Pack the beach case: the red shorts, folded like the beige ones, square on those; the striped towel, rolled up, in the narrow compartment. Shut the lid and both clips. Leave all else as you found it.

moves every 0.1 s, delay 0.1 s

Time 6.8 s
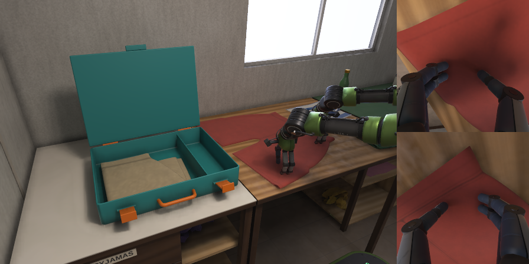C527 R633647526500600500509500400055t500464645i512536647m488536647e704564466 L577648468500600500490500600054t500536646i512465647m488465647e639566394

Ri500499500m500499500
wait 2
R503501497 L503501498t500501500
R506501495 L505501495i500499500
R510501492 L509501492
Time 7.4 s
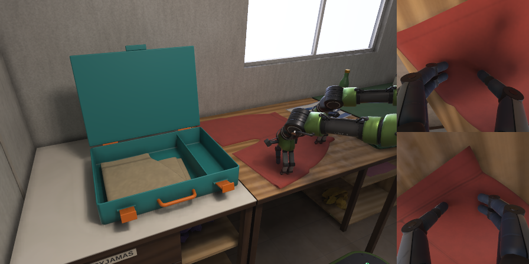C527 R633647526500600500509500400054t500464645i512535647m488535647e705564466 L577648468500600500490500600054t500536646i512465647m488465646e639566394

R513501490 L512501490
R515501489 L515501488
R515501488i500501500 L515501488
R515501488m500501500 L515501488
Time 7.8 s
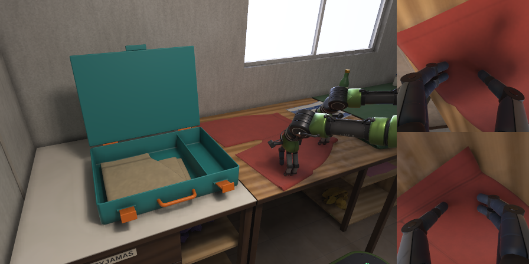C527 R636647523500600500509500400054t500463645i512534647m488534647e708565464 L581648465500600500491500600054t500537646i512466646m488465646e641565391

R515501488 L513501489t500499500
R515501489t500501500 L510501491m500499501
R514501489 L507501494i500498501
R510501492
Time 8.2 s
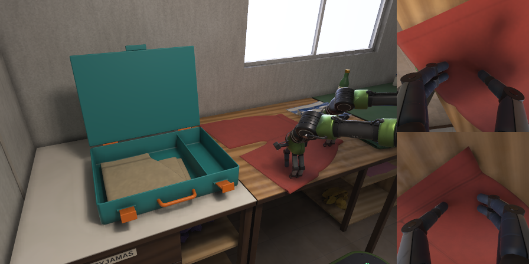C527 R641648520500600500509500400054t500463645i512534647m488534646e714567461 L584648462500600500490500600054t500537646i512466646m488466647e645563388

R507501495i500502500m500501500 Li500497500
Rm500502500
Lm500498500
hold
hold
